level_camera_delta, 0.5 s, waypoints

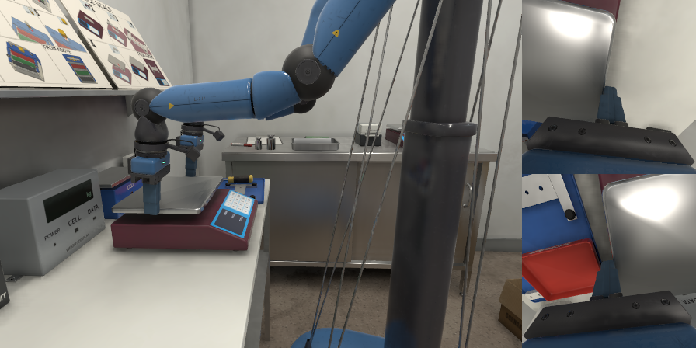R -225 248 984, -11 99 -3, -6 -3 -100, 0. L -245 249 676, -10 99 4, -8 3 -100, 0. Base. Camera 363, 0 25 97, 100 1 0

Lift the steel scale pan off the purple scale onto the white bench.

R499500488500500500500 L500500512500500500500 B500500500
